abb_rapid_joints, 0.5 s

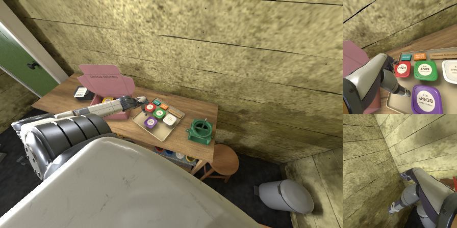R joints -35 7 65 138 75 -41 32, 327 -483 397, 87 32 -36, 44 -83 33, 96, tips 15 -12 123, 21 106 124, 4 106 125, -13 107 122, -28 104 102. L joints -32 60 6 108 22 -38 67, 423 480 112, 17 -14 -98, -86 -51 -7, 62, tips 15 6 124, 15 -100 126, 6 -44 74, -10 -41 65, -22 -39 59. Torso joints 903. Base. Head 36 54. Camera 109 42 754, 47 34 -81, 58 -81 0
T_ROB_R: MoveAbsJ [-34.7,7.3,64.8,137.6,74.6,-41.2,31.9], vmax, fine, tool0;
T_ROB_R: g_MoveTo 96.0;
T_ROB_R: Set_thumb [14.9,-12.0,123.1];
T_ROB_R: Set_index [21.1,105.6,124.2];
T_ROB_R: Set_middle [3.9,106.3,125.3];
T_ROB_R: Set_ring [-12.6,106.7,121.6];
T_ROB_R: Set_little [-28.1,104.4,102.2];
T_ROB_L: MoveAbsJ [-32.4,60.0,5.9,107.9,22.5,-38.0,67.3], vmax, fine, tool0;
T_ROB_L: g_MoveTo 62.5;
T_ROB_L: Set_thumb [14.7,5.8,124.4];
T_ROB_L: Set_index [15.0,-99.6,125.7];
T_ROB_L: Set_middle [6.2,-43.8,73.8];
T_ROB_L: Set_ring [-10.2,-40.6,65.5];
T_ROB_L: Set_little [-21.8,-39.0,59.4];
Set_torso [902.7];
Set_base [0.0,0.0,0.0];
Set_head [35.5,54.5];

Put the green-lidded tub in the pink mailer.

T_ROB_R: MoveAbsJ [-34.8,7.4,65.0,137.7,74.6,-41.3,32.0], vmax, fine, tool0;
T_ROB_L: MoveAbsJ [-3.5,68.8,-25.5,100.9,45.7,-31.3,37.9], vmax, fine, tool0;
T_ROB_L: g_MoveTo 61.8;
T_ROB_L: Set_thumb [14.6,5.4,124.5];
T_ROB_L: Set_index [15.1,-99.2,125.9];
T_ROB_L: Set_middle [6.2,-43.8,73.9];
T_ROB_L: Set_ring [-10.3,-40.5,64.8];
T_ROB_L: Set_little [-21.2,-39.0,58.7];
Set_torso [901.8];
Set_base [-0.1,0.2,0.0];
